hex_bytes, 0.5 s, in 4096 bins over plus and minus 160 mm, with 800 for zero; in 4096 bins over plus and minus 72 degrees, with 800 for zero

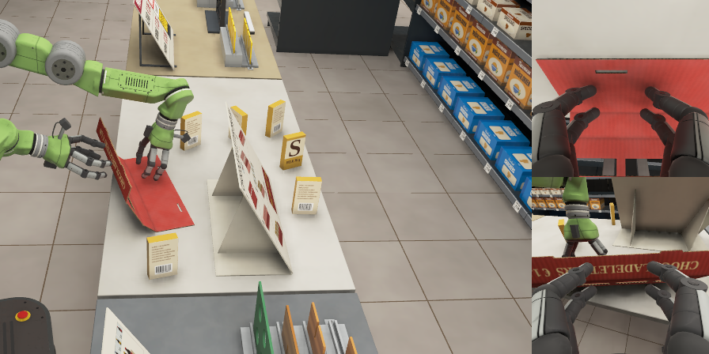R -352 921 1415, 85 39 35, 38 1 -93, 72, tips 19 -44 146, 18 44 147, -18 44 146, -18 -44 146. L -255 1042 1575, -32 94 -13, 38 0 -93, 64, tips 18 40 146, 18 -40 145, -18 -38 147, -18 38 147. Base. Camera 1864, 5 55 83, 100 -9 0

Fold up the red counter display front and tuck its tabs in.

84482C7F08047F17FA6DB80080080080080080080080080080080080080080080080080080071A8008228038007DF8018007D680180081D7FD800800800
